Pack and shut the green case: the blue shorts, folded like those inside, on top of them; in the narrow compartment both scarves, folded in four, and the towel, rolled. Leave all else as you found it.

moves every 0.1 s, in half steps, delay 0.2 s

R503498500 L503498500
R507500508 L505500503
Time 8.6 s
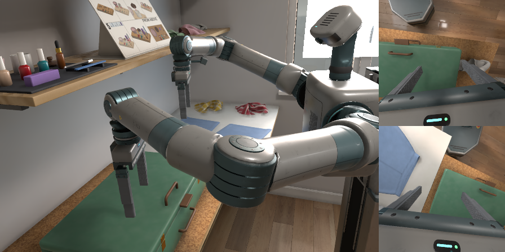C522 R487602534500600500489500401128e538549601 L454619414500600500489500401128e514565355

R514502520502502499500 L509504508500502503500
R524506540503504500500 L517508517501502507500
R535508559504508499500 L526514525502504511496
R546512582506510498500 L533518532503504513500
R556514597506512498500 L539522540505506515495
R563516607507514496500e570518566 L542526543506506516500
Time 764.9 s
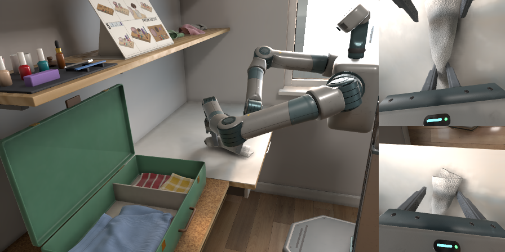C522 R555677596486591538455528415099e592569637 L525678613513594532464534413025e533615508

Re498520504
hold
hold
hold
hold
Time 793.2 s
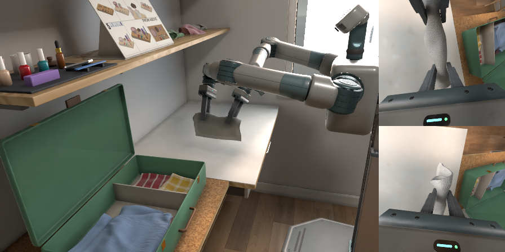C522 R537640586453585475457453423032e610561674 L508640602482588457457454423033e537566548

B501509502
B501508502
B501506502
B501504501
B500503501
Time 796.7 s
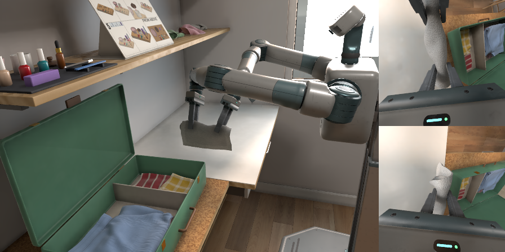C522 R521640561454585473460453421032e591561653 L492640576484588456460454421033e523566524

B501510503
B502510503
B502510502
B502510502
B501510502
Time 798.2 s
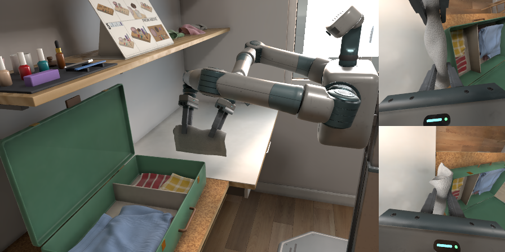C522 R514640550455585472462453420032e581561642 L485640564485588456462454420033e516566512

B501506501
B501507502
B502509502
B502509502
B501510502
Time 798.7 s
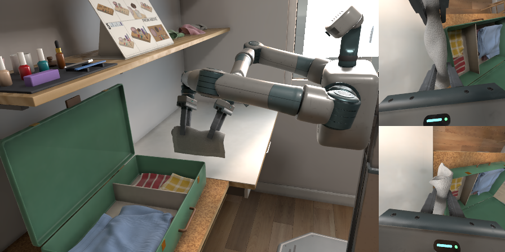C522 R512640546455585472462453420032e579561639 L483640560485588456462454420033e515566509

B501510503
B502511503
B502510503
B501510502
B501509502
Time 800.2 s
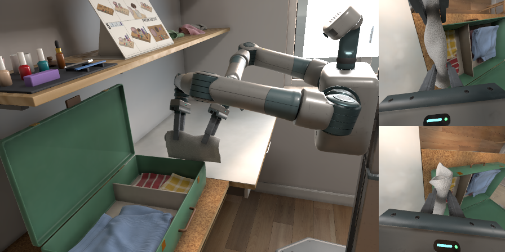C522 R506640534455585471464453419032e570561628 L476640548486588456464454419033e508566496

B501506502
B501507502
B501508502
B501510502
B502510503
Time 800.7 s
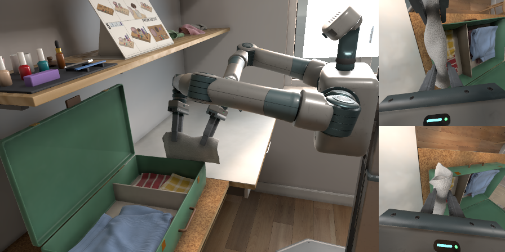C522 R504640531455585471464453419032e568561625 L474640544486588455464454419033e507566494

B502510503
B502510503
B501511502
B501510502
B502509502
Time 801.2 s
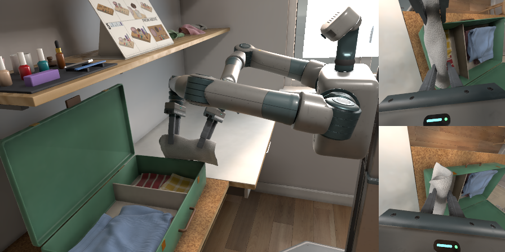C522 R500640525456585470465453419032e564561620 L470640538487588455465454419033e504566488

B502508502
B501507502
B501506502
B501505501
B500503501
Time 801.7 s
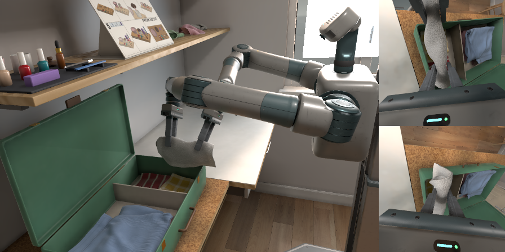C522 R498640520456585470466453419032e561561616 L467640533487588455466454418033e501566483

B500502501
hold
B501502500
B500503500
B501505501
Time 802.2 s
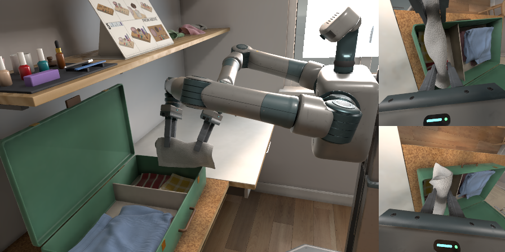C522 R497640518456585470466453418032e559561614 L467640531487588455466454418033e501566481

B501506502
B501507502
B501508502
B502509502
B502510502
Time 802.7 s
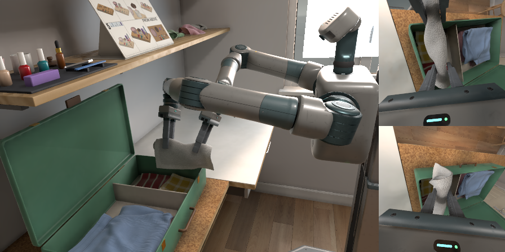C522 R495640515456585470466453418032e557561611 L465640528487588455466454418033e499566478

B502510503
B501511503
B501510503
B501510502
B502509502
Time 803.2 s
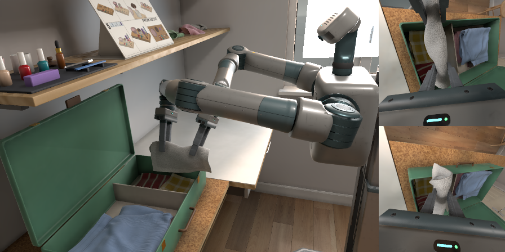C522 R492640509456585469467453418032e553561606 L462640521488588455467454418033e497566472

B502509502
B501507502
B501506502
B501504501
B501503501
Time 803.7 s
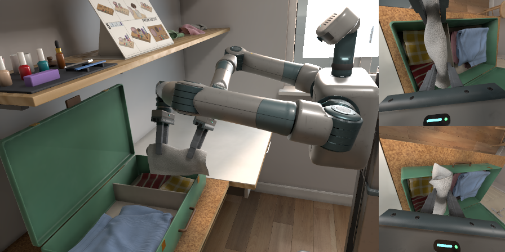C522 R490640504457585469468453418032e550561601 L459640516488589455468454418033e494566467

hold
B500501500
B500502500
B500504501
B501505501
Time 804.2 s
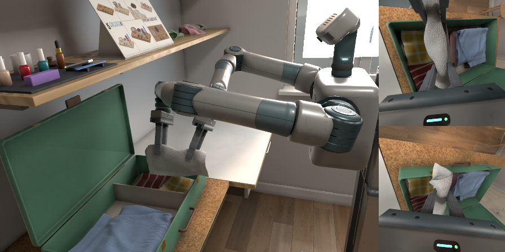C522 R489640503457585469468453418032e549561600 L458640515488588455468454417033e494566465

B501506501
B501508502
B501509503
B502510503
B502510502
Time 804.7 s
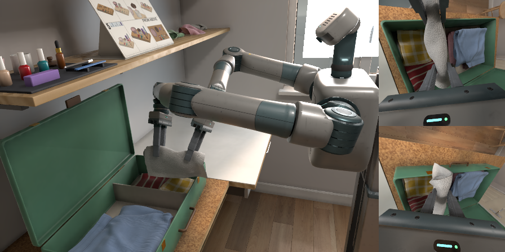C522 R487640499457585469468453418032e547561597 L457640511488588455468453417033e492566462

B502510502
B502510503
B501510503
B501509502
B501508502
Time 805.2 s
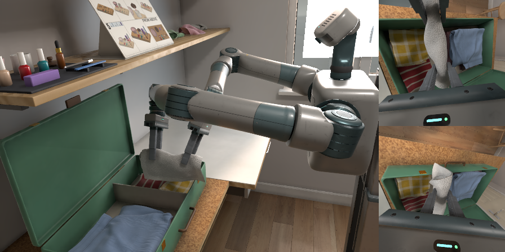C522 R484640493457585468469453417032e543561591 L453640505489588455469454417033e490566456

B502507502
B501506501
B501504501
B500503501
hold
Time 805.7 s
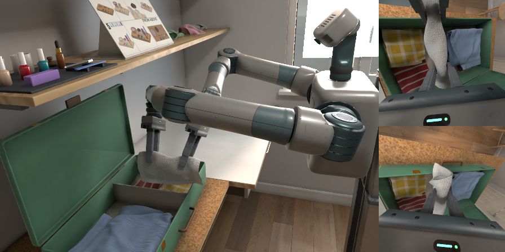C522 R482640489457585468470453417032e540561587 L451640500489588455470454417033e488566452

B500502500
B501503501
hold
hold
hold
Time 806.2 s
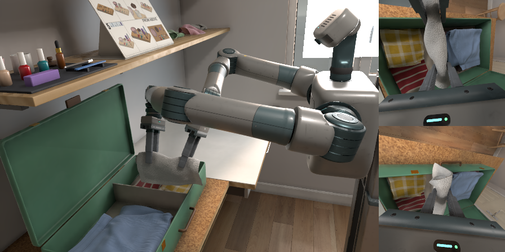C522 R482639487457585468470453417032e539561586 L451640499489588455470454417033e487566450

hold
hold
hold
hold
hold
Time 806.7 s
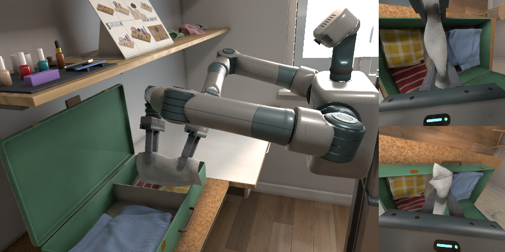C522 R482640487457585468470453417032e539561586 L451640498489588455470454417033e487566450

hold
hold
hold
hold
hold
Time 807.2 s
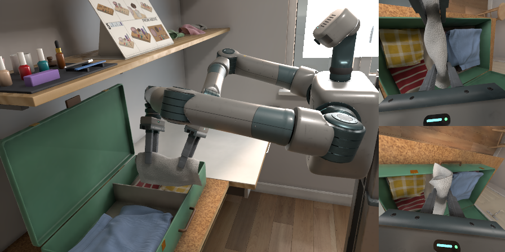C522 R482640487458585468470453417032e539561586 L451640498489588455470454417033e487566450

hold
R495498504 L494498502
R485498510 L485498507
R472498519 L470498515
R461500525502498499500 L461500523500498500500
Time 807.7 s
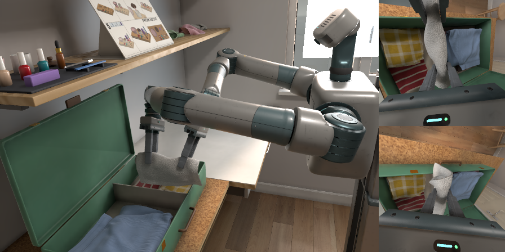C522 R481640487457585468470453417032e539561586 L450640499489588455470454417033e487566450

R458502534 L455500531502498499500
R457502539503496500500 L457502536503496500500
R468506546503498500500 L468506543503498500500
R478512551503498500500 L481512548
R490524556504500499500 L490526553503500500500
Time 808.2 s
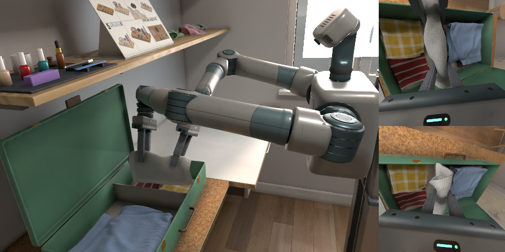C522 R473640493459585468471454416032e540563587 L442640504491589455471455416032e489570458

R497538558504500499500 L496538556506500500500
R500548552506500498500e511526525 L502548551
R502554543e506524516 L504554541506500500500
R505558530507500499500e501528510 L505558530506500500500
R505560522e498534507 L506560519506500500500
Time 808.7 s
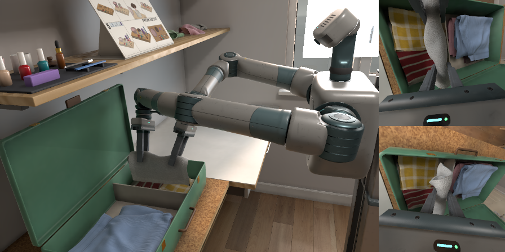C522 R471647504460586470471457415032e542566593 L440647515492590457471457415032e495577473

R506560516506500500500e493536498 L508560512504502499500
R506558510504500499500e493536498 L507556508504502499500
R505546506504500499500 L507546505504500499500
R504536502 L507536502
R504522499 L506520498503500500500
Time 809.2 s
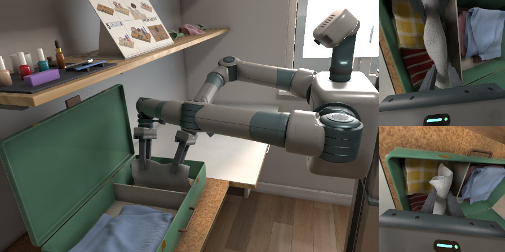C522 R472658508460588473471460413032e542572594 L440659519492591460470460413032e498586479

hold
L505502496
hold
hold
L505498496
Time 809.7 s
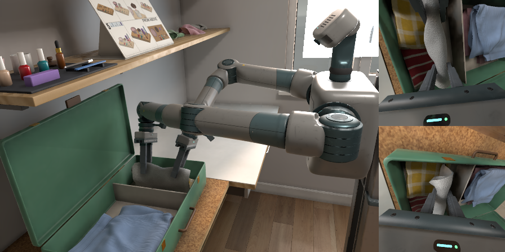C522 R472662509460588474470461413032e542575594 L440663519492592461470461413032e498588478

hold
hold
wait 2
R502500496 L503498492
R499502493 L502502487
R497506487 L501504483498500501500
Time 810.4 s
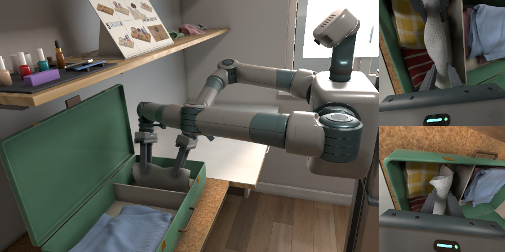C522 R472662509460588474470461413032e542575594 L440663519492592461470461413032e498588478

R496510483498500501500 L500508479
R495514475 L499512474
R493516474496500501500 L497516471498500501500
R495518473496500501500 L495518470496498501500
R493520474496500501500 L495520470
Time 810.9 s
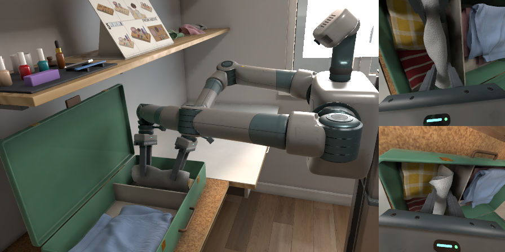C522 R471664506460588473471460413032e540576592 L440664516492592461471460413032e496589475

R493522474496500501500 L495520473494500502500
R493522474496500501500 L495520473e500514503
R493522474494500502500 L495522473494500502500e505514506
R493522474 L495522473494500502500e505516506
R495524475494500502500 L496524474494500502500
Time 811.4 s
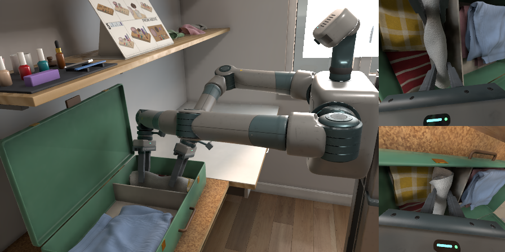C522 R469669501460587470471457414032e538581589 L438669511491590458471457414032e494591472

R493522477494500502500 L495520475494500502500
R495520478494500502500 L496520477
R497520481494500502500 L497520479494500502500
R497516484 L498516483
R498512489497500503500 L500512487
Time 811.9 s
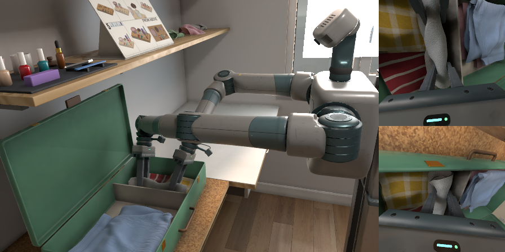C522 R468674496459585467471454416032e537586587 L437674507490588454472453416032e494593472

hold
hold
hold
L505498496
hold
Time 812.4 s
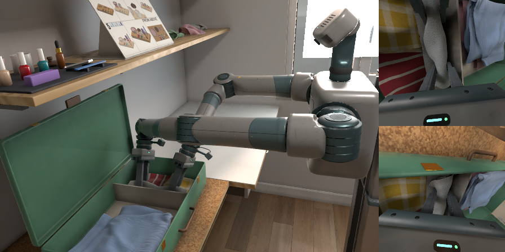C522 R467676495458584466472452417032e536589586 L436676505490588453472452417033e494595472

hold
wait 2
R503500503500500500505 L506496500500500500505
R504500505503500500516 L505496503502500499516
R505500509504500499500 L508496509504500499500
R506500510507500499507 L509498511507500499507
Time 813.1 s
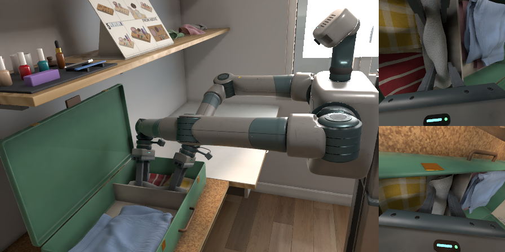C522 R467676495458584466472452417048e536590587 L436676505490588453472452417048e494595472

R508500512509500498500 L509496511509500498500
R508498512510500497506 L508496509510500497506
R508496509510500497500 L508494509510500497500
R506494510512500495504 L508494509512500495504
R507494508510500497500 L507492508510500497500
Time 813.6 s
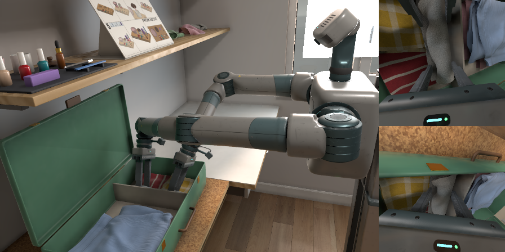C522 R468676497459586470471456415061e536588586 L437676508491590457471456415062e494594471

R505492506510500497500 L504492505510500497500
L504494502509500498500
R503494500506500498500 L504494502
hold
R503496500503500500503 L504496499502500499503
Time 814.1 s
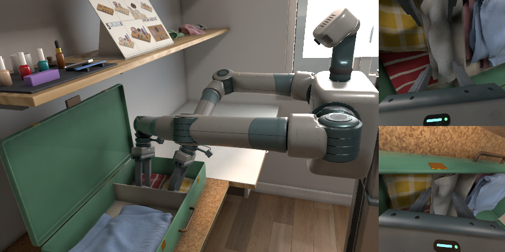C522 R469675499461589475470463412065e535584584 L437675509493593463470463412066e492593467

hold
R503498500
hold
hold
hold
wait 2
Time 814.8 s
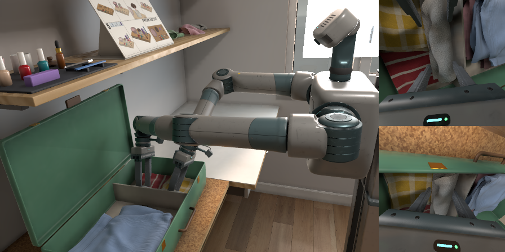C522 R469675499461589477470464412068e534583583 L438675509494593464470464412069e491592466

hold
L506498498
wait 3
R503496500502500499500 L502494499503500500500
R504492502503500497507 L503492500504500499507
R505486503507500496500 L503486503509500498500
R508480506510500497511 L505480506511500498505
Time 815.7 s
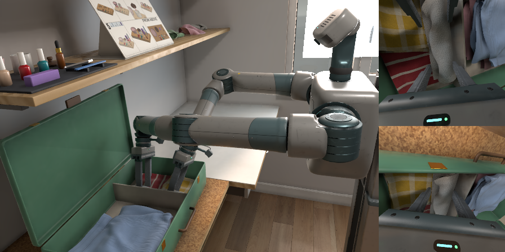C522 R469675499461589477470464411068e534583583 L438675509494593464470464412069e491592466

R511472507513500494500e490462477 L505472509513502497500
R514466507515500495500 L505466509515502495500
R515458505515500495500 L507458508515500495500
R517454504512500495503 L509452508513500497503
R517448504512500495500 L511448507512500495500
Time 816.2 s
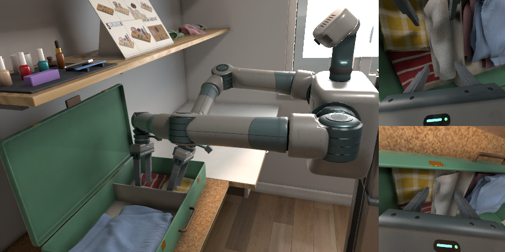C522 R470670500464592484469472409081e533577580 L438670511495596472469472409081e489589461

R518446503512500495500 L512446505510500497500
R520446502510500497500 L511444504510500497500e494468481
R520446499509500498500 L511446501509500498500
R521446497507500496500 L513446500507500496500
R520446496506500498500 L514446498506500498500
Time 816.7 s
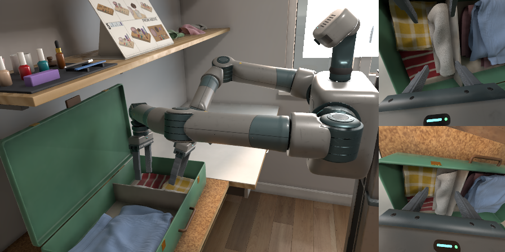C522 R473661501466594491469480407084e533568578 L439660512498598479468480407084e487583455

R521448497507500496500 L514446498506500498500
R520448496507500499500 L514448498506500498500
R520448496509500498500 L516448497507500496500
R519448494 L516448494507500496500
R519450494506500498500 L518450493
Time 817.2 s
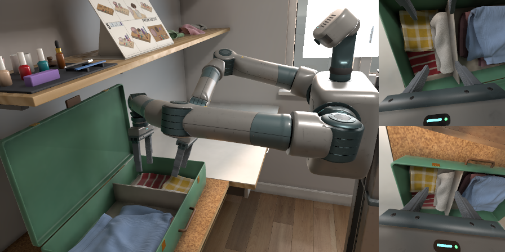C522 R477651500468595495468485406084e534560576 L442650512499599484468484407084e486577450

R519456494506500498500 L516456494506500498500
R515464495e503472485 L515464495e500480487
R512474495504500499500 L510474497504500499500
L509482498
R506492498
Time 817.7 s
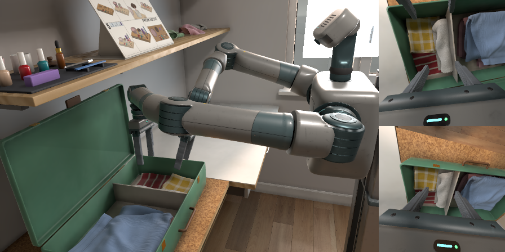C522 R480642499469595499468489406084e536553574 L444642511501599488468489406084e485572445

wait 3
L502498499
hold
R504496502
hold
hold
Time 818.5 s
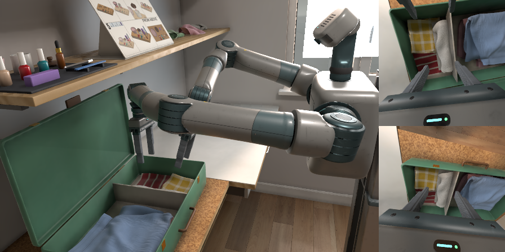C522 R481641499469595500468490406084e536551572 L445640511501599489468490406084e485570443

hold
hold
B496500500
B483500500
R504498499 B467500500
B457500500
